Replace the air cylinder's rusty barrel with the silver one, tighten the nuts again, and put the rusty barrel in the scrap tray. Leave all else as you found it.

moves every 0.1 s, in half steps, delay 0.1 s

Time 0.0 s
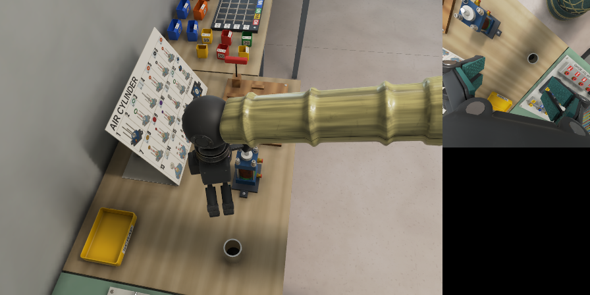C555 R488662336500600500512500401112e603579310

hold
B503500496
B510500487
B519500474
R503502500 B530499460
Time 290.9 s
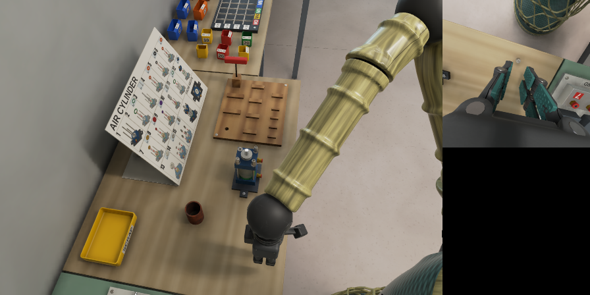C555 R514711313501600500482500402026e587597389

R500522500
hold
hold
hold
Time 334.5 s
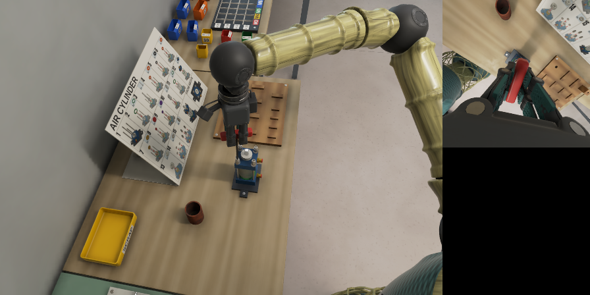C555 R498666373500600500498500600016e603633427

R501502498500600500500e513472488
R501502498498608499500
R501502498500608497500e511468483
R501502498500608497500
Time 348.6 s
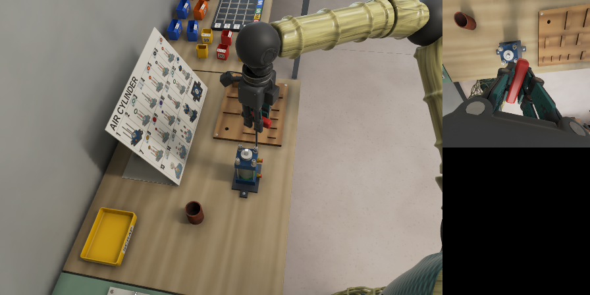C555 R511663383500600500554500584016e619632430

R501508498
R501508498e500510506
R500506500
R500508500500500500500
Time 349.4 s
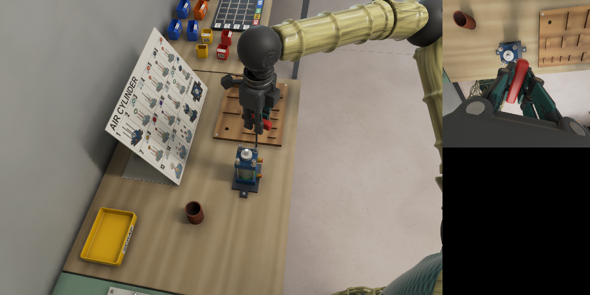C555 R511664383500600500554500584016e619633431

R497498500
R497498500
R499500502
hold
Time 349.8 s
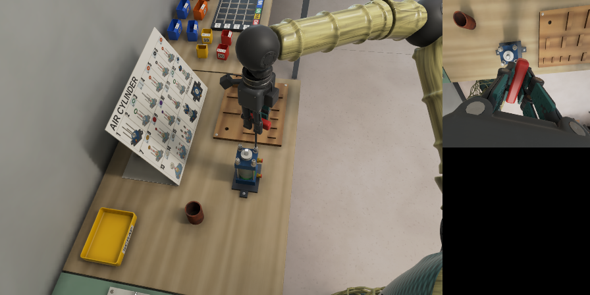C555 R511664383500600500554500584016e618633431

R497500500
R498502499
hold
R501504498
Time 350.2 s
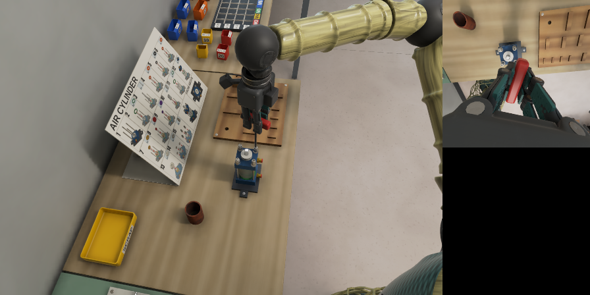C555 R511665383500600500555500584016e618633431

R501504498
hold
hold
R501500498500530500500
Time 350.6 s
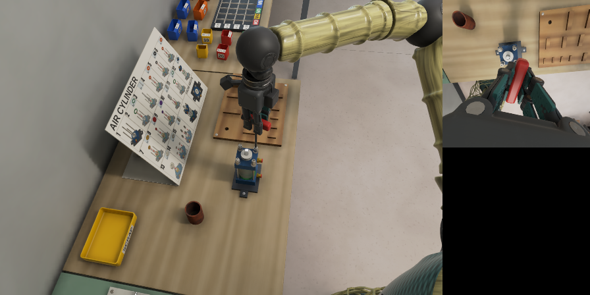C555 R511665383500600500555500584016e619633431

R503500500500562500500e510486495
R503500500500586500500
R503500500498598499500
R501500498500606497500e511470483
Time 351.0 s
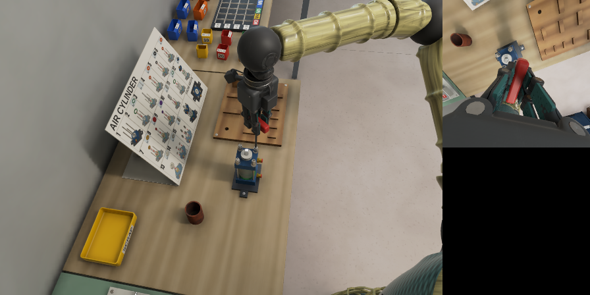C555 R511665383499600500588501548016e622628429

R503500497501606498500
R503500497500606497500e510470482
R503500497498608499500
R501500496498608499500e511466478
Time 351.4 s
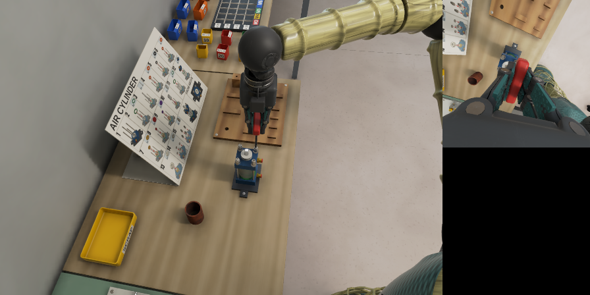C555 R512665383499600500596501471016e625622425

R501500496500606497500
R500500497500606497500e509462474
R500500497498610499500
R500500497500612500500e509460468
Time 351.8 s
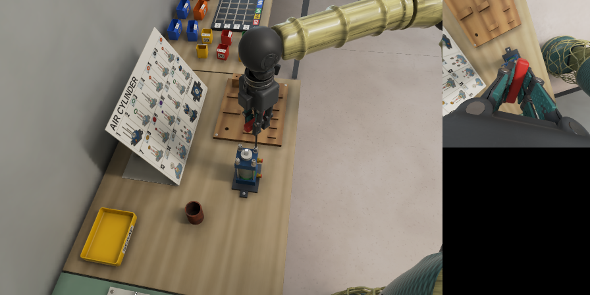C555 R512665383500600500546500411016e627613419

R498500496501612498500
R498500496501612498500e507454461
R500500497500612500500
R498500499500612500500e508452454
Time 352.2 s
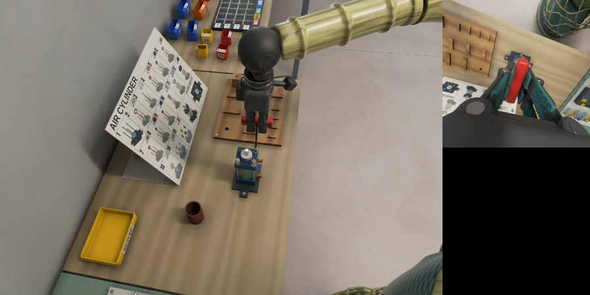C555 R512666383500600500465500407016e629603411

R498500499501612498500
R498500499501612498500e501448443
R498500499501612498500
R500500500501612498500e499446433
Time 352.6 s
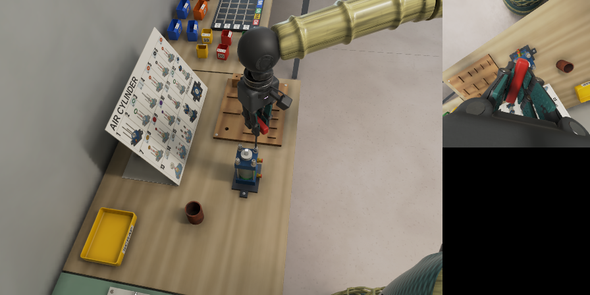C555 R512666383500600500407500464016e630592399

R500500500501612498500
R498500499501612498500e492446420
R498500499503612497500e486448415
R498500499503612497500
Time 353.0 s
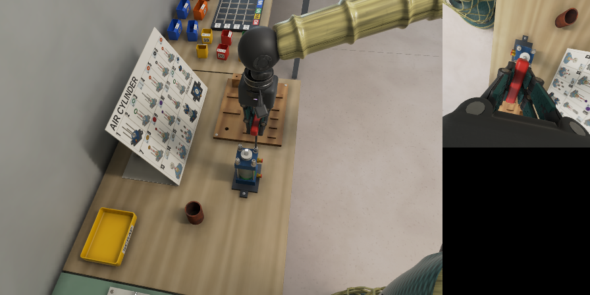C555 R511666383499600499411500545016e629581382

R500500500503612497500e478450402
R501500498503604497500
R501500498501590498500e475466415
R501500498500560497500
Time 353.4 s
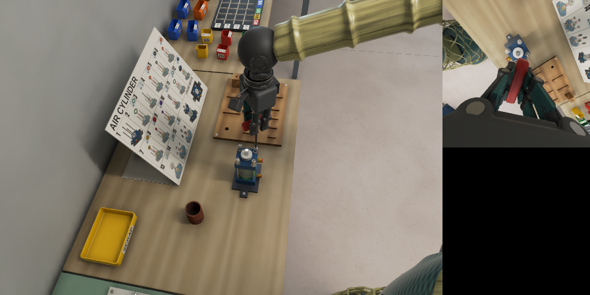C555 R511666383499600499470500595016e625572363

R501500498500526497500
hold
hold
R501490498500494497500
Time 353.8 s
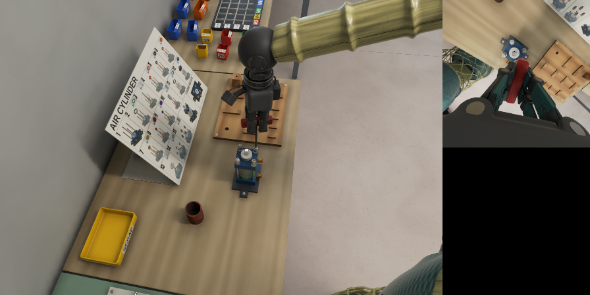C555 R511666383499600500489500599016e624571360

R501482498500486497500
R501482498501462498500e511512533
R500488500500434500500e518524562
R499496502500408500500e521536586
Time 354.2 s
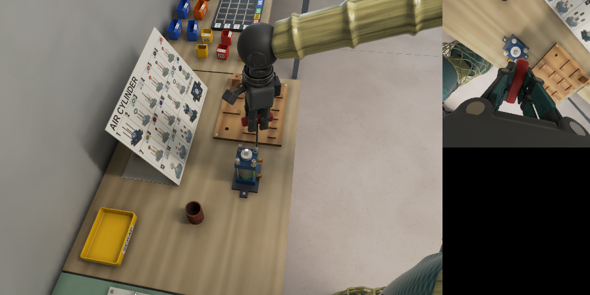C555 R512663383500600500469500595016e626573366

R499498502500390500500
R500500500500384500500e515552600
R500500497499382502500
R500500500497382500500e506558592
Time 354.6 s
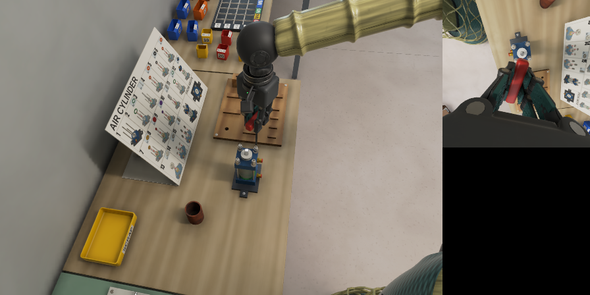C555 R511662383500600501410500543016e630584387

R498500499498382499500e501560585
R497500500500382500500
R498500499500382500500e495556567
R500498497499382502500
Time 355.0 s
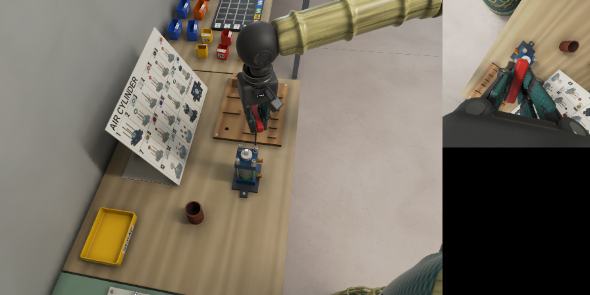C555 R511662383500600500409500458016e629596403

R500500500499382502500e493556557
R500500500500386500500
R498500499500388500500e486550544
R498500496500388500500
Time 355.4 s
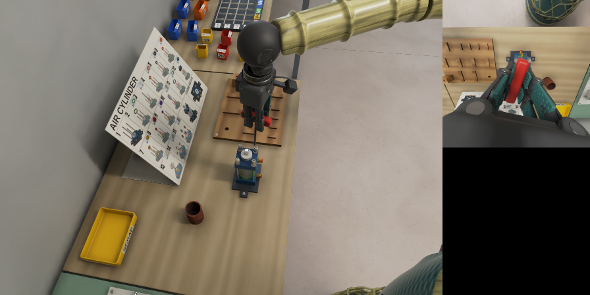C555 R511662383500600500473500404016e628607414

R498502499500386500500e486546538
R500500500500386500500
R500500500500388500500e486542532
R500500497500390500500
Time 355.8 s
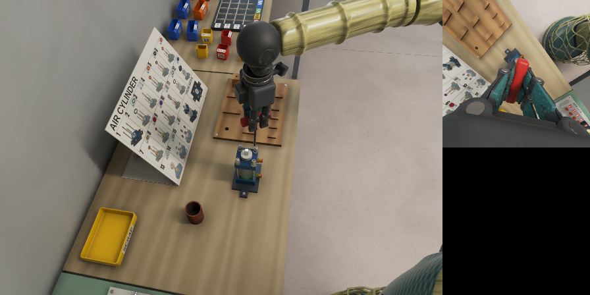C555 R511662383500600500554500416016e625616421

R500500497498392499500e486540525
R498500499500392500500
R498500499500392500500
R500500497500392500500e486534522
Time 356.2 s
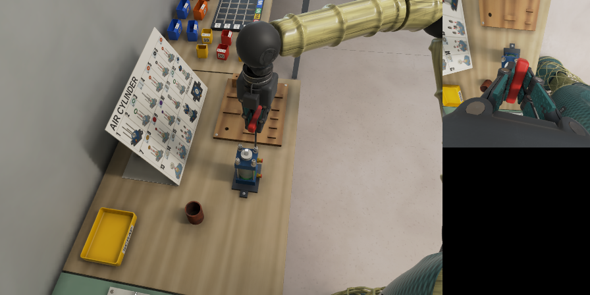C555 R511662383500600500598500481016e622624426

R501500498500392500500
R500500500498392499500e486536520
R498500499498394499500
R498500499500394500500
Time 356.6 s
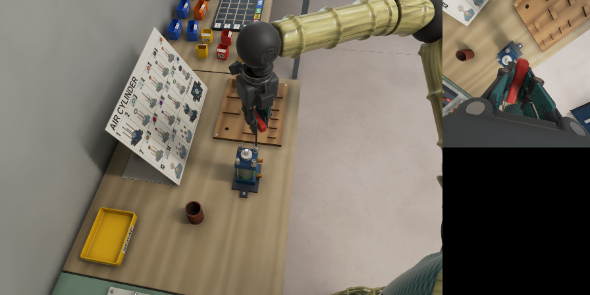C555 R511662383500600500582500558016e619631430

R498500499500392500500e487530515
R500500497499394502500
R500500500500406500500
R500500500500422500500e489524509
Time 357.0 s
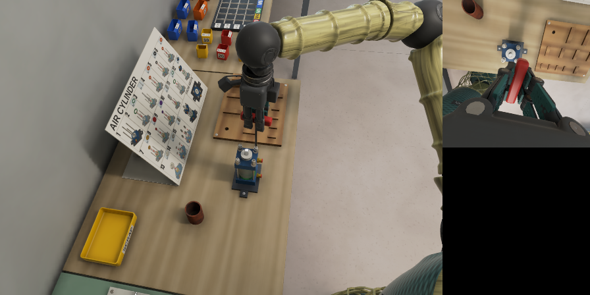C555 R511663383500600500517500599016e616636432

R500500497500446500500
R498504499500470500500
R500506500500486500500
R501508498
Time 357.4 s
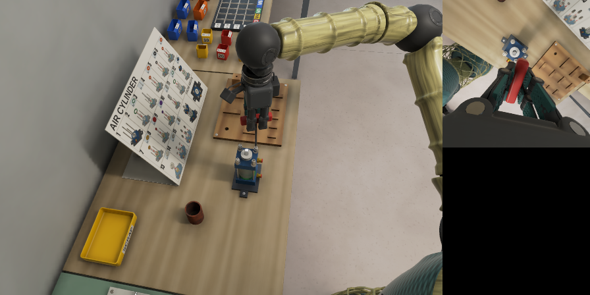C555 R511663383500600500482500598016e615639433

R500508497
R498508499
R498508499
R501506498
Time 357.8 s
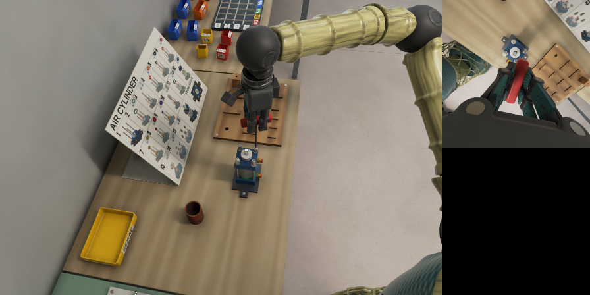C555 R511665383500600500481500598016e615640434

R500504500
R500502500
hold
hold
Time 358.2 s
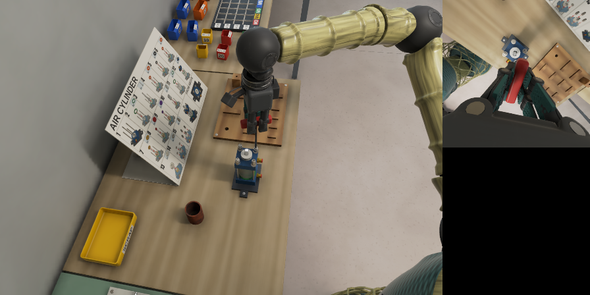C555 R511666383500600500481500598016e615640434

R501500498500532500500
R501500498500566500500e508486494
R501500498501590498500
R502500501500600497500e511476491
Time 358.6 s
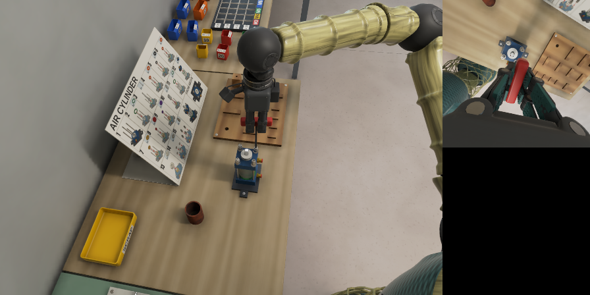C555 R511666383499600500523500597016e617637433

R503500500500606497500
R503500500500608497500e513472488
R503500497500608497500
R503500497500608497500e512472486
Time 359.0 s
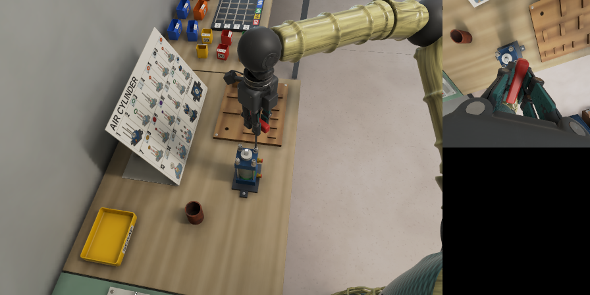C555 R511666383499600500586501552016e620631430

R503500497498608499500
R501500498498608499500
R503500497498608499500e510468482
R501500496498608499500
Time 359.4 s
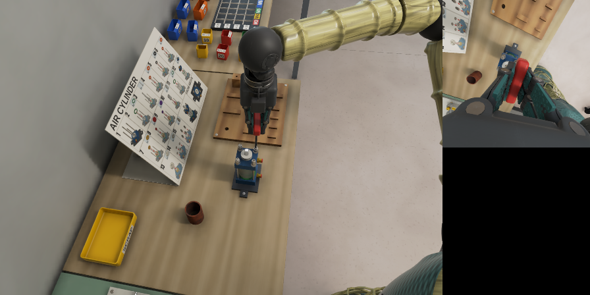C555 R512666383499600501597501474016e623624426

R501500496498608499500e510468479
R500500497498608499500
R500500497498608499500e511464475
R500500497498608499500
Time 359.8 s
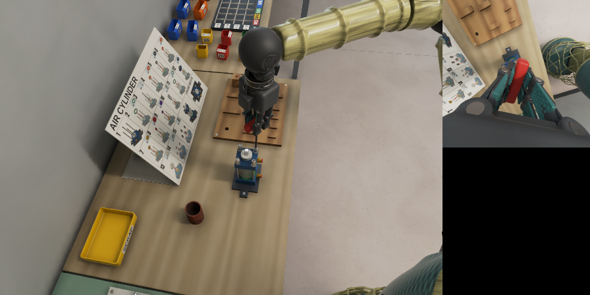C555 R512666383500600500548500412016e626617421

R500500497500610500500e509460471
R500500497500612500500
R500500497500614500500e508456462
R498500499501614498500
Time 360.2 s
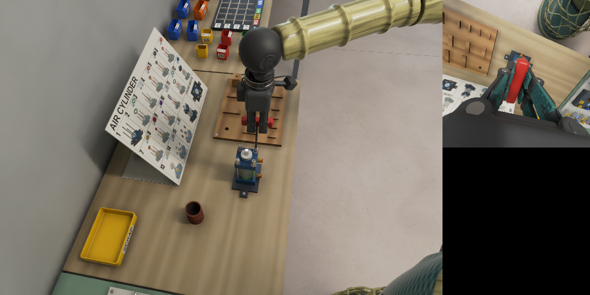C555 R512666383499600500468500405016e628607414

R498500499500612497500e505452454
R498500499501614498500e505452451
R498500499501616498500
R498500499501618498500e502444436
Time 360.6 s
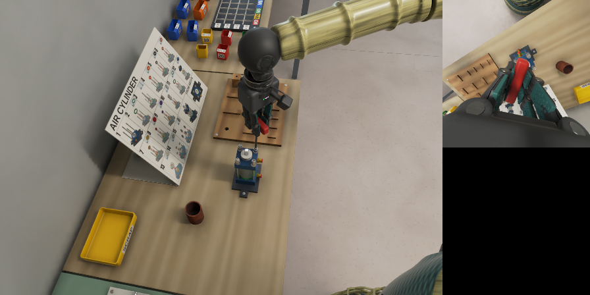C555 R512666383500600499407499462016e630597404

R498500499501618498500
R501500498501618498500e496442425
R501500498501618498500e492442420
R500500500503618497500e487442410
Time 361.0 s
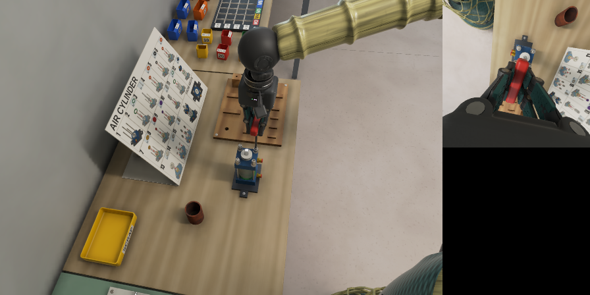C555 R511666383499600499412499547016e630585388

R498500499501620496500
R498500499501612496500e477450401
R501500498503596497500
R501500498503566497500e481474436
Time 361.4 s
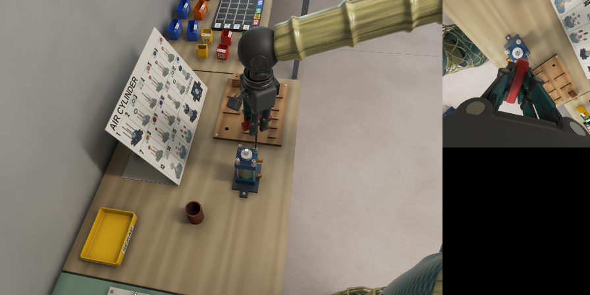C555 R511666383499600499474501597016e626574368

R501500498503532497500
hold
hold
R503490500500494497500
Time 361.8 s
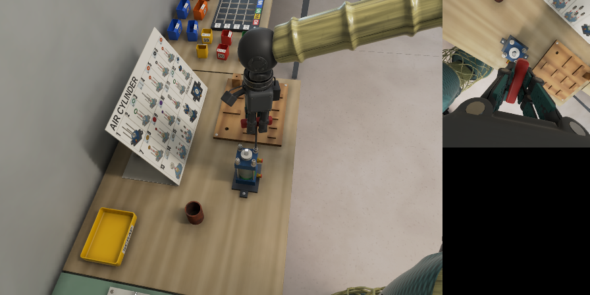C555 R511666383499600500489500599016e625573365

R501482498500486497500
R501482498500460497500
R500488500501432498500e515524560
R499494502500408500500e518540587
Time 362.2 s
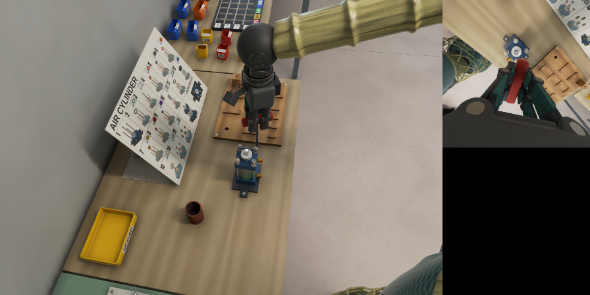C555 R511663383500600500462500592016e627575371

R499498502499392502500
R498500499499384502500e513554595
R500500497500382500500e507558593
R500500500500382500500
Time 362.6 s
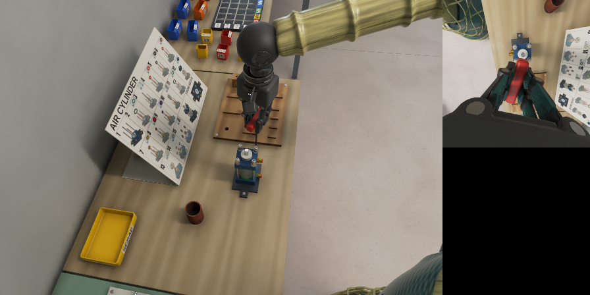C555 R511663383500600501406500533016e630586391

R500500500498382499500e499558578
R498500499498382499500
R498502499500382500500e494558563
R498500499499384502500
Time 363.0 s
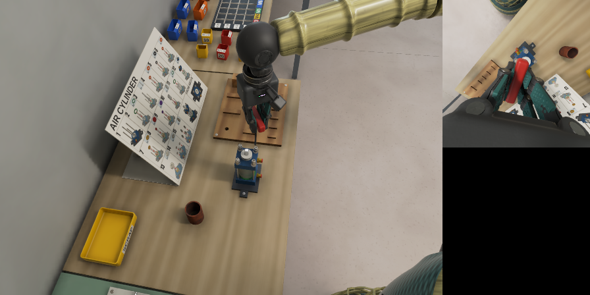C555 R511663383500600501414500448016e629598406

R501498498497386500500e491552550
R498500499498388499500
R498502499500388500500e488548542
R500500497500388500500
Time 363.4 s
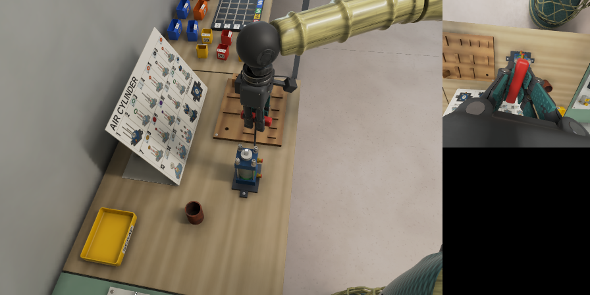C555 R511663383500600500482500402016e627609415

R501500498500388500500e487544536
R498500499500388500500
R498500499500388500500e485542530
R498500499499388502500
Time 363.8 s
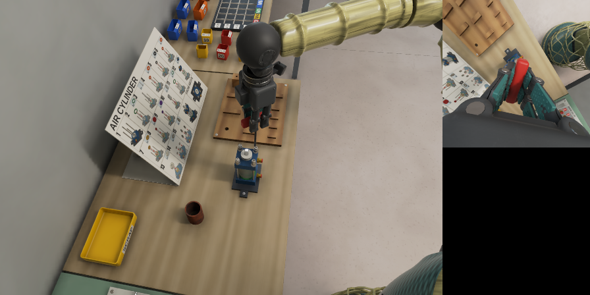C555 R511663383500600500561500421016e624618422

R500500500499390502500
R500500500500392500500e485536521
R500500497500392500500
R498500499500394500500e484534518
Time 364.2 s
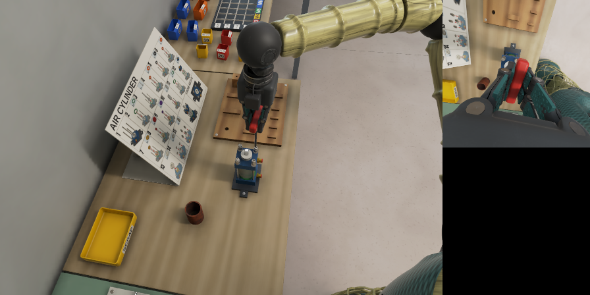C555 R511663383500600500599500490016e622626427

R500498497500394500500
R498500499500392500500e484532515
R498500499500392500500
R500500500498392499500e484532515
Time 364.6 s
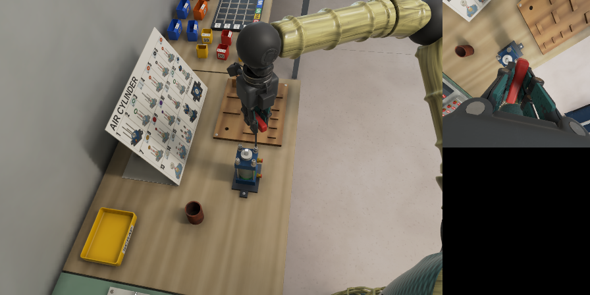C555 R511663383500600500577500564016e618632430

R501500498500392500500
R498500499500394500500e484530513
R498500499500404500500
R498500499500420500500
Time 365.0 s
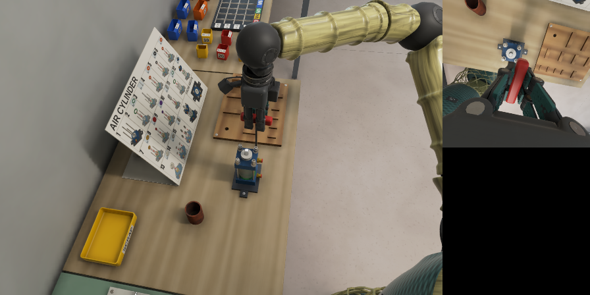C555 R511663383500600500511500599016e615638433

R501500498500444500500
R501504498500468500500
R498506499500486500500
R498508499
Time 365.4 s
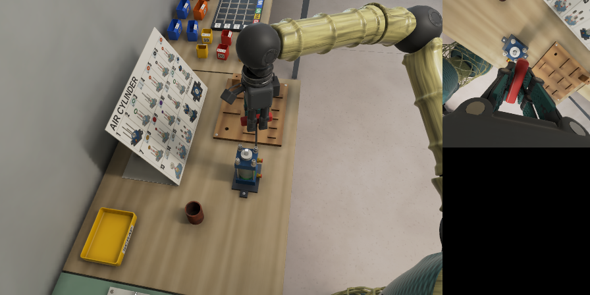C555 R511664383500600500482500598016e615640434

R500508497
R501508498500500500500e499510504
R500506500
R498506499
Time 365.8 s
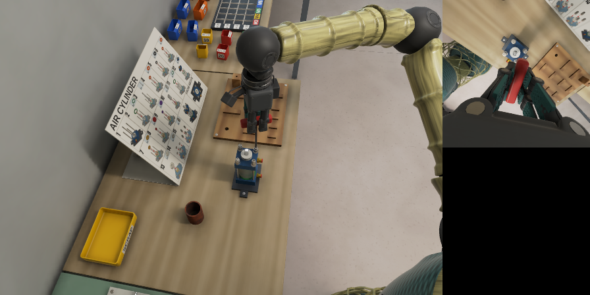C555 R511665383500600500482500598016e615642434

R500506497
hold
hold
R500500500500504500500
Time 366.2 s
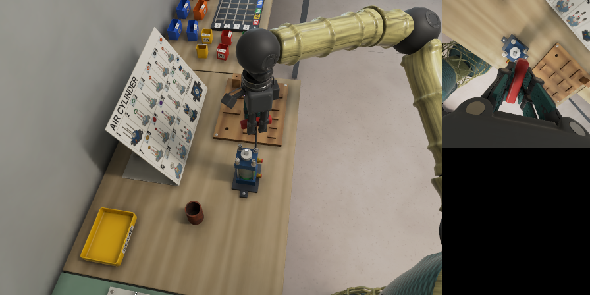C555 R511666382500600500482500598016e615642434

R500500500500532500500
R501500498500562500500
R503500500500586500500e511482493
R503500500498602499500
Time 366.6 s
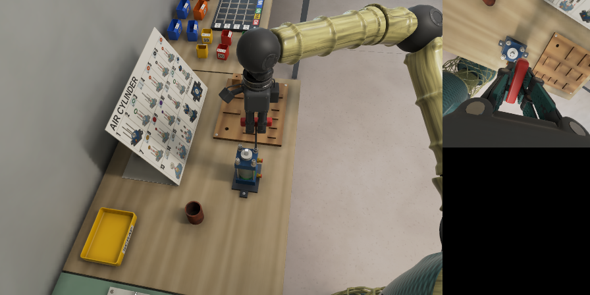C555 R511666383499600500522500598016e617639433

R502500501500608497500e512474489
R501500498500608497500
R501500498500606497500e510472488
R503500497500608497500
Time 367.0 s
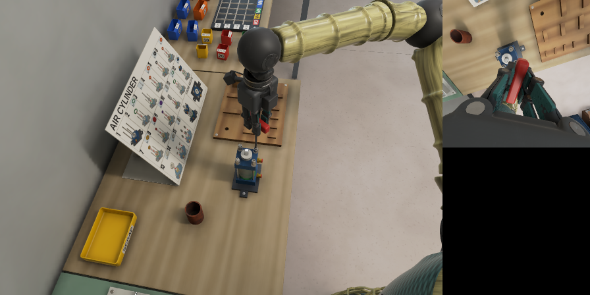C555 R511666383499600500585501552016e620633431

R501500498498608499500e512472486
R503500497498608499500
R503500497498608499500e511470483
R503500497498608499500
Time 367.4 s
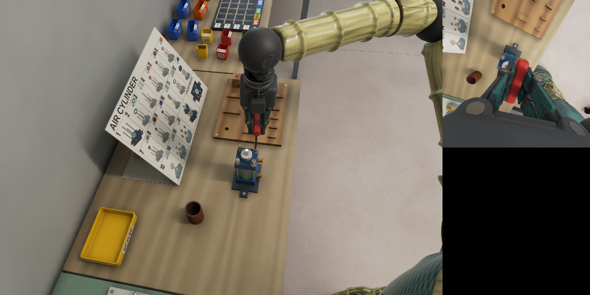C555 R512666383499600500597501474016e623626428

R500500497498608499500e511468481
R500500497498608499500
R500500497498608499500e510464477
R500500497500608500500
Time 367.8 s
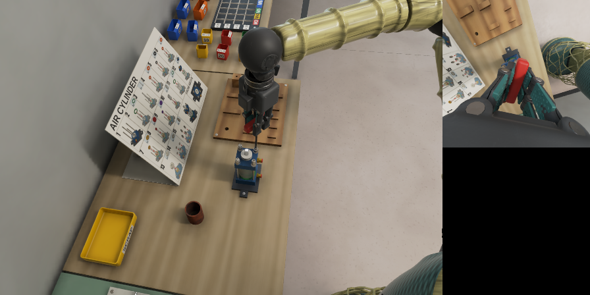C555 R512666383500600500548500412016e625619423

R500500497500606500500e509464474
R500500497501608498500
R498500499500612497500e507460467
R498500499500614500500
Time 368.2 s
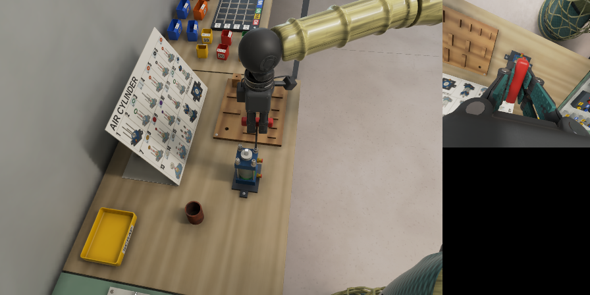C555 R512666383500600500469500405016e628610416

R500500497500612500500e508454460
R500500497501614498500e508452457
R498500499501616498500
R498500499501618498500e503444442
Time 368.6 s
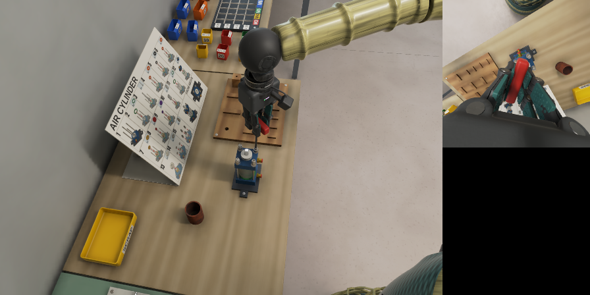C555 R512666383499600499408499460016e630599407

R498500499501618498500
R498500499501618498500e499442431
R498500499501618498500
R501500498503618497500e492442417
